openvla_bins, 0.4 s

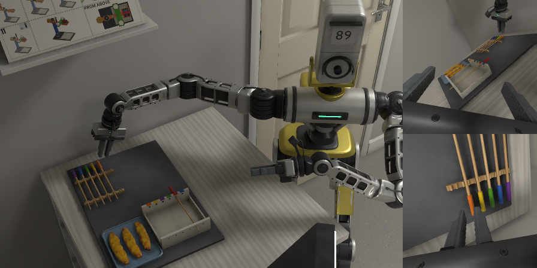R -356 71 1815, -29 84 46, -84 1 -54, 14. L 169 119 1580, -99 12 9, 10 1 100, 110. Base. Camera 1258, -4 -78 -63

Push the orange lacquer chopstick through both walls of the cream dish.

125 128 130 128 127 129 33 128 128 128 128 128 128 255 128 128 128
